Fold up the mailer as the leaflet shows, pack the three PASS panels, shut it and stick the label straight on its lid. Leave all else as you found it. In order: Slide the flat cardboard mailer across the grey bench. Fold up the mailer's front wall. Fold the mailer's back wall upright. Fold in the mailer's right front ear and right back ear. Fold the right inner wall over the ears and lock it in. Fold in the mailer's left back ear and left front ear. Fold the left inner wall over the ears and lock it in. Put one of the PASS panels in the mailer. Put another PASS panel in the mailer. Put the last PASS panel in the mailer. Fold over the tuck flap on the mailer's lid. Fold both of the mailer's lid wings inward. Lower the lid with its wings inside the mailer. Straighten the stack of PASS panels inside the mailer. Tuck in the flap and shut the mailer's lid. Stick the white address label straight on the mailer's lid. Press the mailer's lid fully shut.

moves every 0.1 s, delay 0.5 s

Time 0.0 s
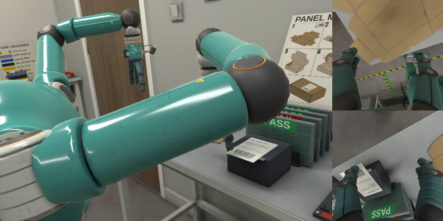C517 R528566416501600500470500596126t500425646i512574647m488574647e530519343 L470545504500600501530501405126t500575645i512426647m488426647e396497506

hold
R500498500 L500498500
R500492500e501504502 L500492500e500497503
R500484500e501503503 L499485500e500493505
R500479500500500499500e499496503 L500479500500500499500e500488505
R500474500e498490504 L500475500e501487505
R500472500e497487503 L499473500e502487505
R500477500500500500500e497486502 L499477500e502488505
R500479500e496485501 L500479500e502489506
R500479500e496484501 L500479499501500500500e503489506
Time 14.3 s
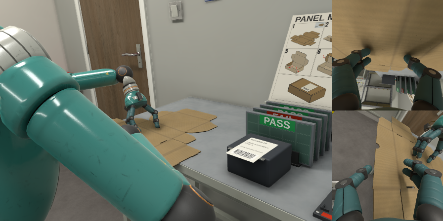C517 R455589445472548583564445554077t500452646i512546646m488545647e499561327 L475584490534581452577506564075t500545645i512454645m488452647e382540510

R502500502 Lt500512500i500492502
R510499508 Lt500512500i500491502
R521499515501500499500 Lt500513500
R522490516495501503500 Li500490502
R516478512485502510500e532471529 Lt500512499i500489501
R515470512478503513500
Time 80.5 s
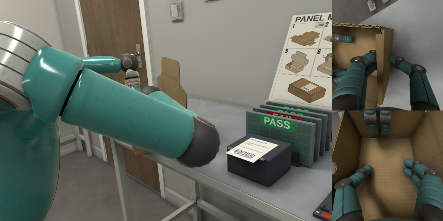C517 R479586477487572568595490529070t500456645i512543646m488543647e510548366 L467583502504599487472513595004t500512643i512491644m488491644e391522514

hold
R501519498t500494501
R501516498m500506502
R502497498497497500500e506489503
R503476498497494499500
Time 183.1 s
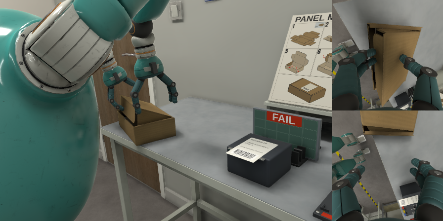C517 R489551452509599505588490546103t500439645i512560646m488560647e517449400 L459562504531594514586466538051t500535645i512467646m488467647e376494532

R547496482509496485500t500504500i500487500m500488500e512501460 L497507499495500510500t500499500i500501500m500501500
R549500484511496482500t500504500i500488500m500488500e514508462 L496508498494501515500t500499500i500499500m500499500
R550502485512496482500t500507500i500488500m500488500e517516460 L494511497493501516500t500501500i500497500m500497500
R550502486513496481500t500508500i500488500m500488500e519524458 L491515496493500516500t500499501i500498500m500498500
R550501487513496481500t500509500i500488500m500488500e517527456 L489520495493500516500t500499501i500497500m500497500
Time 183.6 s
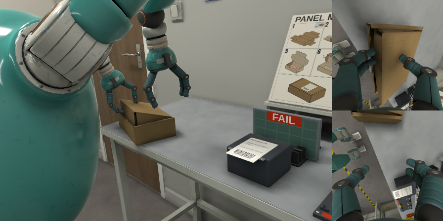C517 R502545443515598509587483546081t500450645i512547646m488548647e522446385 L458565504536592516584461536051t500535645i512468646m488468647e374496532

R550501488512495481500t500512500i500488500m500488500e516534453 L489525496493501515500t500501502i500492500m500492500
R552500488512495481500t500512500i500495500m500495500e512539450 L490530496494501514500t500500502i500491500m500491500
R500501503499500501500t500512500i500495500m500495500e499498503 L502501502500500500500t500493503i500496500m500496500
Rt500512500m500496500e496484523 L503500502499500500500t500490504
Rt500501500 Lt500489503
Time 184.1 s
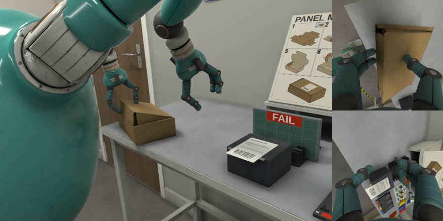C517 R529545435543585532572447544054t500459645i512529646m488531647e530452363 L456564503519598508590479539062t500544644i512466647m488466647e379495532

Rt500501499i500496499m500495499 L498504501t500493502i500501500m500501500
Rt500501499
L497505501t500494501
R499500502500500500500 L497505501
L498504501499500503500t500494500
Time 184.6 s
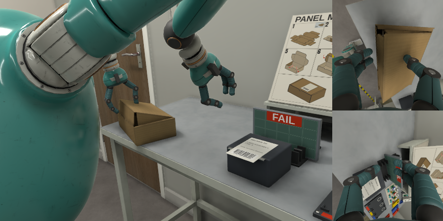C517 R537545433550578537566438543027t500476645i512520646m488520647e534460353 L456564503519598508590479538067t500543646i512459647m488459647e380494532

hold
L498503500t500494499
L498502500t500494499
L498501501
Rt500502500i500498500m500498500
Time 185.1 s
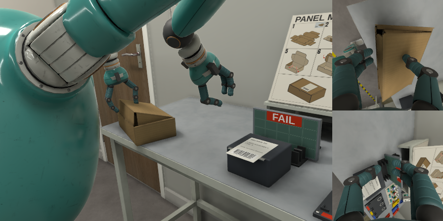C517 R537545433550578538566438543023t500477644i512517646m488517646e534460353 L456563503518598507590480539066t500543647i512460647m488459647e380494532

Rt500509498i500493498m500493498
Rt500499501i500501501m500501501 Lt500498500
Rt500506499i500498499m500498499 L500502501t500499500
Rt500498502i500506502m500506502 L501502501 B498501500
L502501502t500501500 B497501500
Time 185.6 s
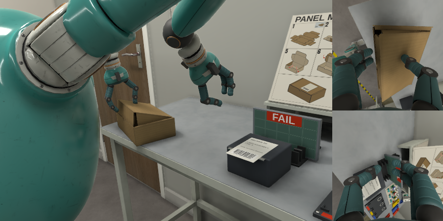C517 R537545433550578538566438543023t500477644i512517646m488517646e534460353 L456563503517598507590482539062t500539646i512460647m488459647e381494532

L503501502 B495501500
Rm500502500 L505502503t500502500 B494502500
L507501503 B493503500
L507501504t500502500 B492503500
L508502505t500502500 B490503500
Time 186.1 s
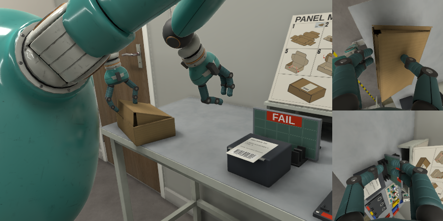C517 R537545433550578538566438543019t500481645i512517646m488517647e533460353 L456563503516598507590482539062t500539646i512460647m488459647e381494532

L510501505t500502500 B489503500
L511501505t500502500 B489503500
L512502506t500502500 B488504500
L513501506t500502500 B487504500
L513501506 B486504500
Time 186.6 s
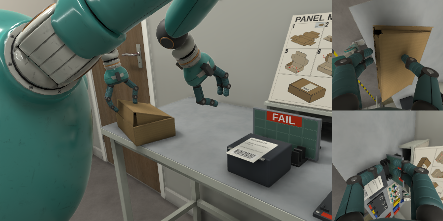C517 R533545431550578538566438543022t500480646i512519647m488519647e529460351 L456563503516598507591483539064t500540645i512460647m488459647e380495531

L514501506 B485505500
L515501507t500502500 B484505500
L514501507 B484505499
L514501507 B484505499
L515501506 B484505500
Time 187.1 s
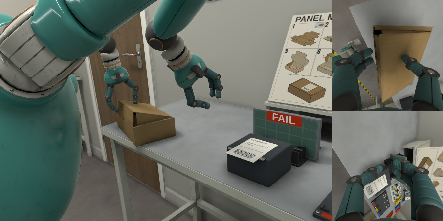C517 R526545428550578538566438543022t500480646i512519647m488519647e523460348 L456563502516599507591483539065t500541645i512460647m488459647e378497528

L516501507t500501501 B484505500
L515502507 B485505500
L515502506 B485505500
L515502506 B485505500
L514502506e511499498 B485505500
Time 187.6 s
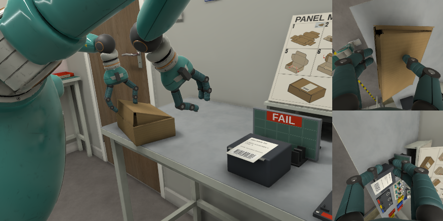C517 R519545425550578538566438542022t500480646i512519647m488519647e516460345 L455563502516599507591483539066t500542645i512460647m488459647e377498525

L513502506 B485505500
L512502506 B486504500
L512502506 B487504500
L511502505t500499500 B488504500
L510502505 B489503500
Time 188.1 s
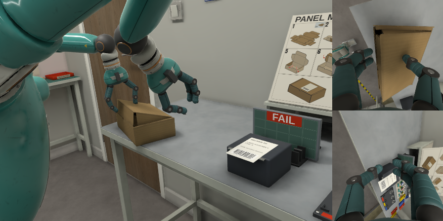C517 R510545421550578538566438542022t500480646i512519647m488519647e506460341 L455563502516599506591483539066t500542646i512460647m488459647e374499519

L509502505 B490503500
L508502503t500498500 B491503500
L507502503 B492503500
L505502503 B493502500
L504502502 B495502500
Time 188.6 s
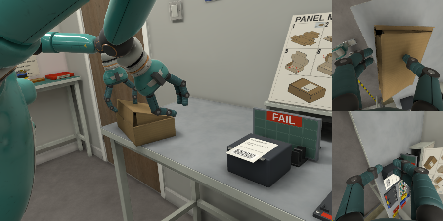C517 R503545418550578538566438542022t500480646i512519647m488519647e500460338 L455563502516598506591483539067t500543646i512460647m488459647e373500515

L503502501t500497500 B496501500
hold
L500502501
hold
Lt500496500
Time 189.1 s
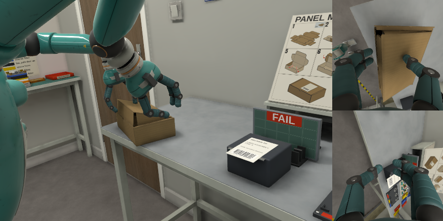C517 R499545416550578538566438542022t500480646i512519647m488519647e496460337 L455563502516598507591483539067t500543646i512460647m488459647e372500513

Lt500497500
hold
hold
R483507514500498499500t500494500i500506500m500506500 L501501500502498496500t500494500i500505500m500505500
R465513528500497498500t500491500i500509500m500509500 L502502499503497493500t500491500i500509500m500509500
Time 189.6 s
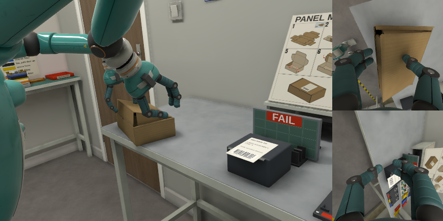C517 R499545416550578538566438542022t500480646i512519647m488519647e495460336 L455563502516598507591483539065t500542646i512460647m488459647e372500512

R458516534500496498500e499500569 L501503500502498494500t500497500i500502500m500502500
R458516534500496498500e493503570 L501501501t500496499i500501499m500501499
R459516533500496498500e488510568 L501499501500500501500t500493499i500504499m500504499
R459516532500496498500e484513564 L502497501t500493499
R461514533501496498500e479512558 L502494501499500502500i500504500
R462517533500496499500e477515553 L502496501498500504500t500495500i500504500m500504500
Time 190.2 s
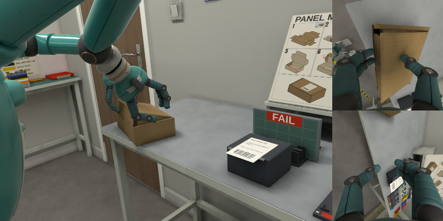C517 R487549426550577540563436545036t500473646i512526647m488526647e496460356 L456563502523597510588475541056t500538646i512465647m488465647e370501513

R467514536500498500500e477516545 L505490503497500508500i500504500m500504500
R473512538499501501500e477515538 L507485504495500513500t500496500i500503500m500503500
R480512539498504502500e479515532 L510483505493500518500t500499500i500501500m500501500
R485511540498505503500e480515527 L513481506492500520500t500502500i500499500m500498500
R487510541498505504500e481516524 L512485505493500517500t500502500i500498500
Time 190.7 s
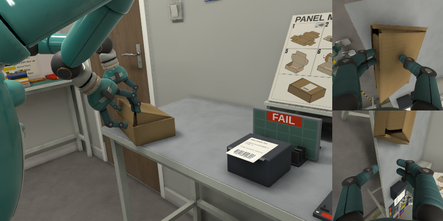C517 R467557442550575543557434549040t500471646i512528647m488528647e488465384 L457562503521597509588477541050t500534645i512467646m488467646e371500513

R488509541498505504500e481517522 L509489505495500512500i500498500m500498500
R487510541497505504500e479519522 L508492505496500510500
R488509539498505504500e479519520 L508492504496500509500
R493506524499503502500 L505496503498500506500
hold
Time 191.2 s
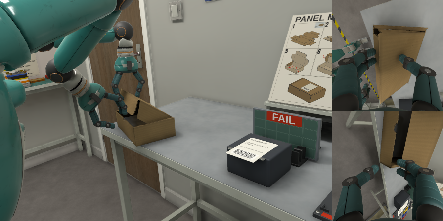C517 R454564465550578537563438547040t500471646i512528647m488528647e473475407 L461552505490599496590511542052t500535645i512466646m488466646e392496503

R500499501
Li500502499m500501499
hold
Lm500502499
hold
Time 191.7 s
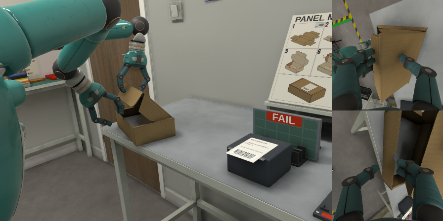C517 R449568480548582531569443545040t500471646i512528647m488528647e465482415 L464549506477597489588525540054t500535646i512464646m488464646e405495493

Lm500502500
R500502502t500501500i500499500m500499500 Li500502500
R500511513503500495500t500505499i500496499m500497499
R502519525507500490500t500501500i500499500m500499500
R505519529507500489500t500501500i500499500m500499500
R508515527t500499500
R508513519498500504500 Lt500501499
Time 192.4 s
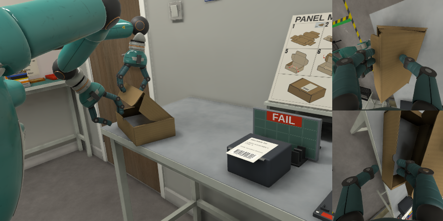C517 R449568480548582531568442545040t500471646i512528647m488528647e465482415 L464549506478597490588525541053t500535645i512465646m488465646e404495493

R507513510493500512500 Lm500502501
R508511506491500515500e512508495
R508509505492500514500
R505506503495499509500 Li500502501m500502500
R503505501498500504500
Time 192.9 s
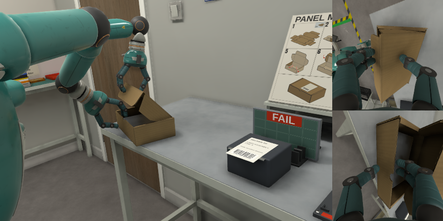C517 R452575492557573537561432540036t500473645i512526647m488526646e456492421 L464549506478597490588525541053t500535645i512465646m488465646e404495493

R501505501499500502500
R501506500 Li500502500
R502507498
R503506496
R504506494 Lm500501499
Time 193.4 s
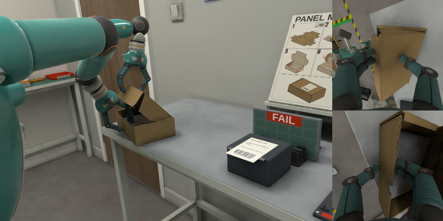C517 R455581495540588526574452547036t500473645i512526646m488526646e461498419 L464549506478597490588525541054t500536645i512465647m488465647e404495493

R504506493 Li500501499
R504506492m500497500
R504505492i500497500
R503502494i500496500
R502499497499501500500m500495500
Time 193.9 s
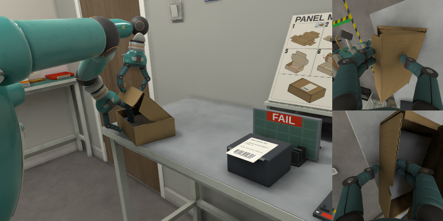C517 R455581494540588527574452548038t500473645i512527646m488527646e461498419 L463549506478597490588525541053t500536645i512466647m488466647e404496493

R501496499i500495500m500495500
R500495499m500496500 Lm500501500
R500495500500500499500i500499500m500499500
Ri500501500m500501500
R499500500500500500500i500502500m500502500
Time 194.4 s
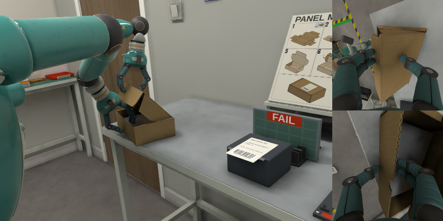C517 R456581492540588526573452548038t500473645i512528647m488528647e464497417 L464549506477597490588525541054t500536645i512465646m488465646e404496493

R500501500
hold
hold
Li500501500
hold
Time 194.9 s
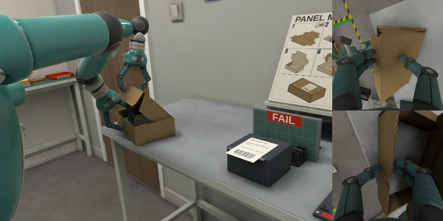C517 R456579491541587526573452548035t500473645i512525647m488525647e464495417 L464549506478597490588525541054t500536645i512465646m488465646e404495493

R499501501
R497502506500500501500
R495504511499500502500 Lm500501501
R496505509
R498506504
R500507501
R500508500
R500509500 Li500500501
Ri500499500 Li500499500
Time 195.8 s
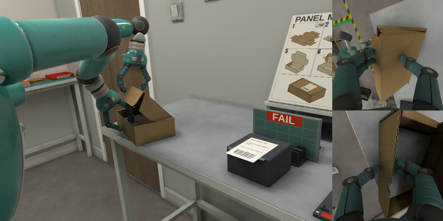C517 R455581494539588525574453548036t500473645i512526647m488526647e461498419 L464549506478597490588525541054t500536645i512465646m488465646e404496493

Ri500498500
hold
Rm500498501 Lm500501499
Ri500497500 Li500501500
hold
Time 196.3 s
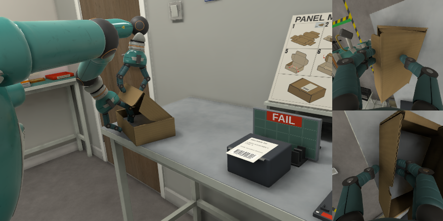C517 R455581495541588526574452547038t500473645i512527646m488527646e461499419 L463549506478597490588525541054t500536645i512465646m488466647e404496493

hold
R500501499499500501500i500496500m500497501e500496500
R501495495500500500500e504490498
R508494480501500499500i500496500m500497501e517484489
R515496466501500499500t500496500i500504500m500504500e527481482 Lm500501500
R513501464502500497500t500488500i500513500m500513499
R507505470503500495500i500513500
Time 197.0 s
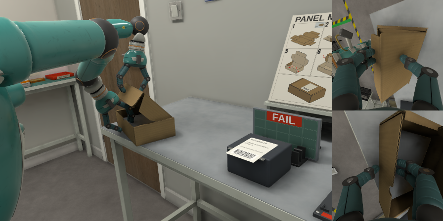C517 R455581495541587526574451547038t500473645i512528646m488527646e461499419 L463549506478597490588525540054t500536645i512465646m488465646e404496493

R505504475503500494500
R505505477504500493500m500504500
R507508482506500489500i500502500
R508511491509500485500e489508509
R505511497507500489500 Lm500502500
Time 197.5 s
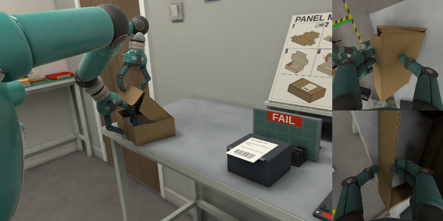C517 R459580481544585529571447546049t500466645i512531647m488532647e470491413 L464549506477597490588525541054t500536645i512465646m488465646e404495493

R501508500 Li500502500
R501507500
R501508500
hold
R500504500
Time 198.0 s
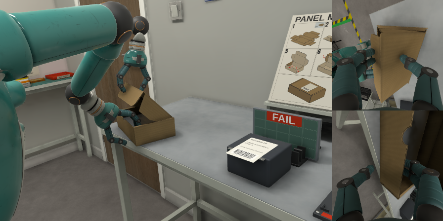C517 R463583473558573537561431539060t500461645i512537646m488538646e470491413 L464549506478597490588525541054t500536645i512465646m488465646e404495493

Rm500498500
hold
Rm500497500
Ri500497500
Ri500497500m500496500 Lm500501500
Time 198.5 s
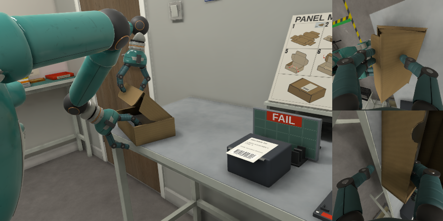C517 R464586473561569540558428537061t500461645i512539646m488540646e468494414 L463549506478597490588525541054t500536645i512465646m488465646e404495493

Ri500496501
Rm500495501
R502503498 Li500501500
R503503496i500496500
R504504495i500495500m500494500
R505504494
R505505494
R504503494i500495500
R500496495498501503500m500493499
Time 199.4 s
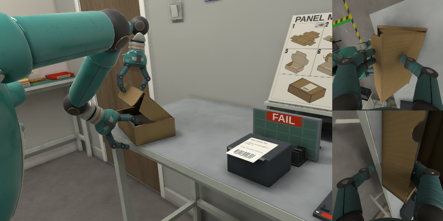C517 R464586473561569540558427537062t500461645i512539647m488540647e469494414 L463549506478597490588525541054t500536645i512465646m488466646e404495493

R497490497496501505500
R494488504495500508500i500496500e503486496
R492491510493500511500i500501500m500501500e502488497 Lm500501500
R491493512492500512500m500504500 Li500501500
R492494511493500511500i500503499
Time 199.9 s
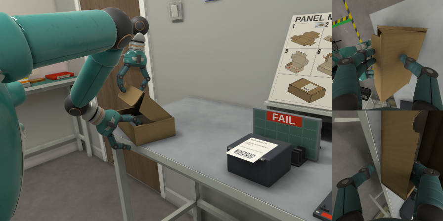C517 R465585470560570539558428538060t500461645i512538647m488538647e471493413 L464549506477597490588525540054t500536645i512465646m488465646e405496493

R495496507496500507500m500503500
Ri500502500
hold
hold
hold
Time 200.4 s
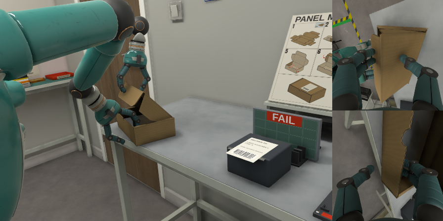C517 R461581474548582531569443545058t500461645i512536647m488536646e472489411 L464549506478597490588525540054t500536645i512465646m488465646e404496493

R494499508503500496500
R488497517506500491500
R483494522508500487500
R482491523509500486500e464503521
R477490521504500493500e469501516
R472488519498500503500e480499509
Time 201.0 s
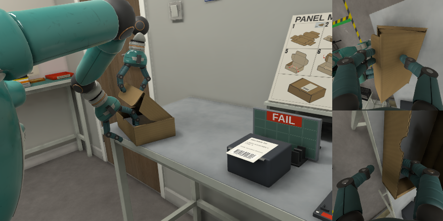C517 R460580475545584529571446546060t500461645i512539647m488537646e473488411 L464549506478597490588525541054t500536645i512465646m488465646e404495493

R472484517492500513500e492497503
R476480516488500519500e500497500
R486486510492500514500e502499499 Li500501499
R494496504497500506500
hold
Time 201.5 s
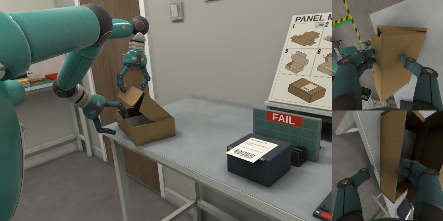C517 R450575487558572537561431539060t500461645i512539647m488537646e458490420 L464549506478597490588525541054t500536645i512465646m488465646e404495493

Li500501500
hold
hold
R503506500502503497500t500491500i500508500m500509500
R504512499503507494500t500488500i500511500m500512500 Lm500500499
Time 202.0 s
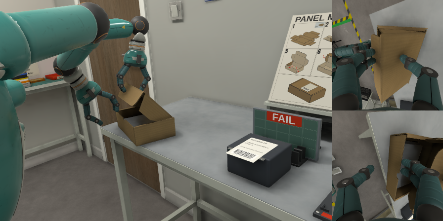C517 R441570492542587527573450547060t500461645i512539647m488538646e456489420 L464549506478597490588525541054t500536645i512465645m488465646e405495493

R504515499503509493500i500510500m500511500
R506514500503509493500
R510514500502506497500 Lm500501500
R513513500499502503500 Li500501501m500500501
R509510500494500514500
R502509500490500523500
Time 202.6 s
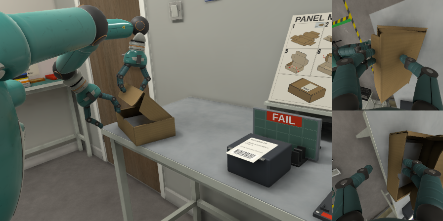C517 R442572491547584527573446542073t500454645i512544647m488544646e454491421 L464549506477597490588525541054t500536645i512465646m488465646e405495493

R499509500490500525500e517513493
R498509499491500522500
R498508500494500514500 Lm500501500
R499513499496499508500
R499517500497499505500m500497501
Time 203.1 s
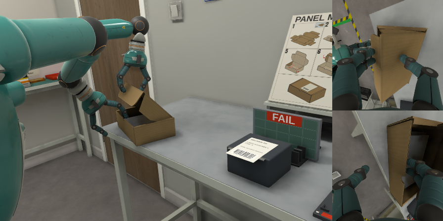C517 R446579491547586521578449536083t500449645i512549647m488550646e454497422 L464549506478597490588525541054t500536645i512465646m488465646e405495493

R500520500497499506500i500495501m500495502 Li500501499
R500523500496499507500i500494502m500494502
R501525500495499508500i500492502m500492503
R503526499496499506500i500491503 Lt500499501
R502502503500500500500t500499500m500491504 L502503504
